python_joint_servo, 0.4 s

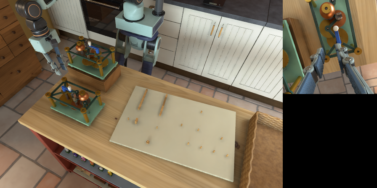R joints 10 51 4 50 4 81 -97, 673 -62 1072, 0 12 -99, 100 -1 0, 27. Torso joints 401. Base. Camera 1120 558 1703, -58 -26 -77, -42 91 1
arm.servo_j([0.180, 0.883, 0.071, 0.869, 0.070, 1.408, -1.702])
arm.gripper.move(0.027)
torso.move(0.401)
base.move(0.000, 0.000, 0.000)

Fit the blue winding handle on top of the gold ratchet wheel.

arm.servo_j([0.197, 0.717, 0.079, 1.119, 0.075, 1.332, -1.711])
